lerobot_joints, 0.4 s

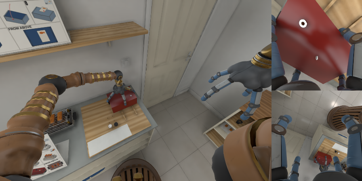R joints 104 95 -64 136 113 -104 -54, 355 -481 529, 0 0 -100, 0 100 0, 195, tips 0 -110 179, 109 0 179, 0 109 179, -109 0 179. L joints 20 80 -111 75 85 -67 78, 747 54 106, 0 0 -100, -94 -34 0, 174, tips 0 97 179, 141 0 161, 0 -96 179, -142 0 161. Torso joints 523. Base. Camera 114 -13 905, 66 -8 -75, -12 -99 0
{"right_j1.pos": 104.5, "right_j2.pos": 95.0, "right_j3.pos": -63.7, "right_j4.pos": 136.4, "right_j5.pos": 112.7, "right_j6.pos": -103.7, "right_j7.pos": -54.2, "right_grip.pos": 100, "right_thumb_x.pos": 0.0, "right_thumb_y.pos": -109.6, "right_thumb_z.pos": 178.9, "right_index_x.pos": 109.4, "right_index_y.pos": 0.0, "right_index_z.pos": 179.0, "right_middle_x.pos": 0.0, "right_middle_y.pos": 109.4, "right_middle_z.pos": 179.0, "right_ring_x.pos": -109.4, "right_ring_y.pos": 0.0, "right_ring_z.pos": 179.0, "left_j1.pos": 20.3, "left_j2.pos": 80.4, "left_j3.pos": -110.8, "left_j4.pos": 75.5, "left_j5.pos": 85.2, "left_j6.pos": -67.5, "left_j7.pos": 77.8, "left_grip.pos": 89, "left_thumb_x.pos": 0.0, "left_thumb_y.pos": 97.2, "left_thumb_z.pos": 179.5, "left_index_x.pos": 141.3, "left_index_y.pos": -0.3, "left_index_z.pos": 160.7, "left_middle_x.pos": 0.0, "left_middle_y.pos": -96.4, "left_middle_z.pos": 179.2, "left_ring_x.pos": -141.5, "left_ring_y.pos": -0.1, "left_ring_z.pos": 160.9, "t1.pos": 523.3, "forward.pos": 0.0, "left.pos": 0.0, "turn_left.pos": 0.0}

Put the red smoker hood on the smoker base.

{"right_j1.pos": 104.7, "right_j2.pos": 95.0, "right_j3.pos": -63.7, "right_j4.pos": 136.7, "right_j5.pos": 112.7, "right_j6.pos": -103.7, "right_j7.pos": -54.1, "right_grip.pos": 100, "right_thumb_x.pos": 0.0, "right_thumb_y.pos": -109.6, "right_thumb_z.pos": 178.9, "right_index_x.pos": 109.4, "right_index_y.pos": 0.0, "right_index_z.pos": 179.0, "right_middle_x.pos": 0.0, "right_middle_y.pos": 109.4, "right_middle_z.pos": 179.0, "right_ring_x.pos": -109.4, "right_ring_y.pos": 0.0, "right_ring_z.pos": 179.0, "left_j1.pos": 25.7, "left_j2.pos": 84.3, "left_j3.pos": -109.5, "left_j4.pos": 82.9, "left_j5.pos": 86.2, "left_j6.pos": -69.8, "left_j7.pos": 78.7, "left_grip.pos": 81, "left_thumb_x.pos": 0.0, "left_thumb_y.pos": 64.7, "left_thumb_z.pos": 181.0, "left_index_x.pos": 134.1, "left_index_y.pos": -0.1, "left_index_z.pos": 166.2, "left_middle_x.pos": 0.0, "left_middle_y.pos": -46.1, "left_middle_z.pos": 178.0, "left_ring_x.pos": -134.5, "left_ring_y.pos": 0.2, "left_ring_z.pos": 166.3, "t1.pos": 524.8, "forward.pos": 0.1, "left.pos": -0.1, "turn_left.pos": 0.0}
